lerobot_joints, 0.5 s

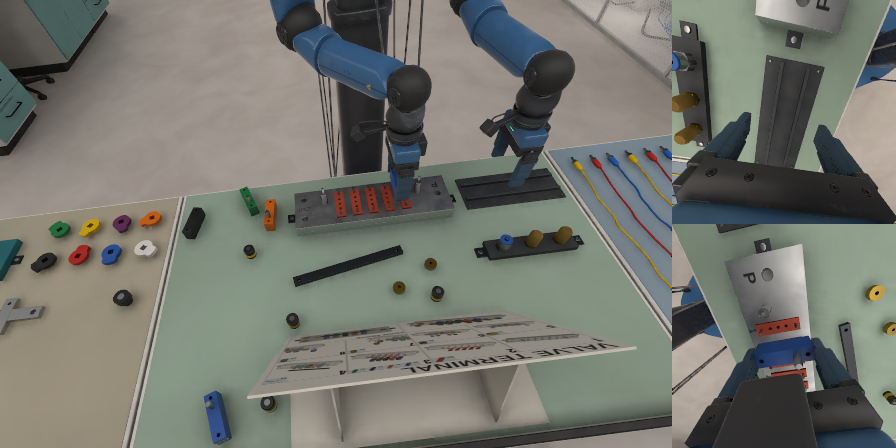R joints -29 3 92 0 -96 -57, 410 -37 99, 0 -1 -100, 100 -8 0, 76. L joints 0 -3 97 0 -94 85, 420 217 87, 0 0 -100, -100 9 0, 88. Torso joints 845. Base. Camera 913 -233 659, -60 5 -80, 19 98 -7
{"right_j1.pos": -28.6, "right_j2.pos": 3.0, "right_j3.pos": 92.5, "right_j4.pos": -0.4, "right_j5.pos": -95.6, "right_j6.pos": -56.7, "right_grip.pos": 81, "left_j1.pos": 0.1, "left_j2.pos": -2.7, "left_j3.pos": 96.7, "left_j4.pos": -0.1, "left_j5.pos": -93.9, "left_j6.pos": 85.0, "left_grip.pos": 94, "t1.pos": 845.0, "forward.pos": 0.0, "left.pos": 0.0, "turn_left.pos": 0.0}

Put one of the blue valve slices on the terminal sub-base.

{"right_j1.pos": -30.9, "right_j2.pos": 3.7, "right_j3.pos": 89.4, "right_j4.pos": 0.0, "right_j5.pos": -93.3, "right_j6.pos": -54.3, "right_grip.pos": 68, "left_j1.pos": 0.1, "left_j2.pos": -2.7, "left_j3.pos": 96.8, "left_j4.pos": -0.1, "left_j5.pos": -93.9, "left_j6.pos": 84.9, "left_grip.pos": 94, "t1.pos": 845.0, "forward.pos": 0.0, "left.pos": -0.1, "turn_left.pos": 0.0}
